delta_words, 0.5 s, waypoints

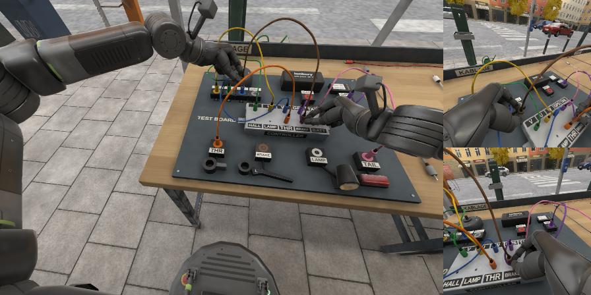R 236 353 341, -56 76 34, 51 -2 86, 0, tips 13 40 123, 17 52 125, 6 44 69, -10 42 61, -21 40 55. L 48 290 443, 63 74 -22, -33 0 -94, 1, tips 15 -36 125, 16 -59 127, 7 -44 65, -10 -42 59, -21 -41 53. Base. Camera 419, -2 82 57, 100 2 0

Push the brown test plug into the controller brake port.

R left 4 down 1 away 1 tipaway 0 open 10t502489501i498512501m500500506r500499505l500500503 L left 1 away 1 close 1t501492498i501509497m500500500r500500500l500500500 B500500501
